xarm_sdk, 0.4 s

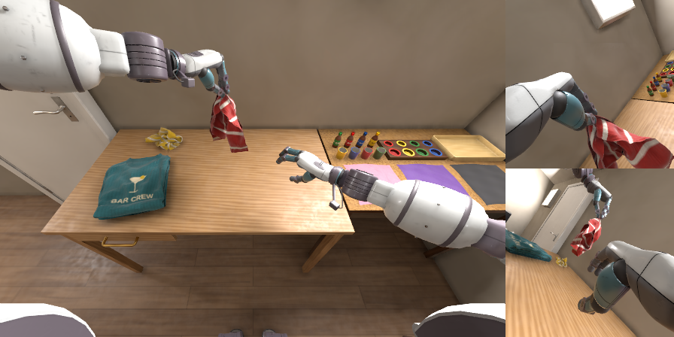R 584 -136 999, 44 52 -73, 47 56 68, 70, tips 21 13 154, 30 103 155, 6 103 155. L 705 99 1261, 39 -26 -88, -74 48 -47, 0, tips 22 -48 154, 32 -61 154, 7 -60 154. Base. Head 0 49. Camera 106 0 1546, 66 0 -75, 0 -100 0
right.set_servo_cartesian([583.6, -136.0, 999.1, 137.2, 0.2, 139.5])
right.set_gripper_position(499)
right.move_thumb(21.2, 12.8, 153.6)
right.move_index(29.8, 102.6, 154.9)
right.move_middle(5.9, 103.4, 154.5)
left.set_servo_cartesian([704.7, 99.4, 1260.7, -152.1, -0.2, -123.4])
left.set_gripper_position(0)
left.move_thumb(22.0, -47.9, 153.9)
left.move_index(31.6, -61.0, 154.5)
left.move_middle(7.5, -59.7, 154.1)
base.move(0.0, 0.0, 0.0)
head.move(0.1, 48.6)

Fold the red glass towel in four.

right.set_servo_cartesian([578.4, -154.5, 998.2, 135.1, 0.3, 139.8])
right.set_gripper_position(500)
right.move_thumb(21.3, 12.5, 153.6)
right.move_index(29.8, 102.8, 154.9)
right.move_middle(6.0, 102.9, 154.5)
left.set_servo_cartesian([707.8, 76.9, 1253.0, -152.1, -0.2, -124.9])
left.move_thumb(25.2, -80.9, 139.5)
left.move_index(28.4, -41.3, 145.6)
left.move_middle(6.5, -50.4, 149.1)
base.move(0.1, 0.1, 0.0)
